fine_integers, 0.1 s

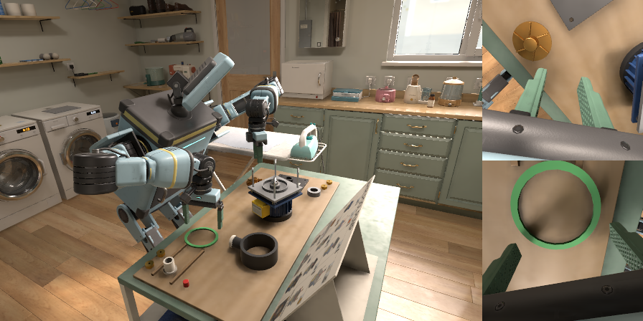R 368 -208 56, -3 -6 -100, -96 -27 4, 107. L 387 153 158, 1 -1 -100, 71 -71 1, 38. Base. Camera 931 -845 633, -49 78 -39, 86 52 -5
36751,-20763,5622,24614,-18542,205,10748,38727,15289,15797,28958,11969,99,3846,0,0,0

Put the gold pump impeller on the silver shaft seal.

36787,-20740,5597,24609,-18536,216,10748,35668,18388,12397,28135,14000,103,4146,-3,-18,-1
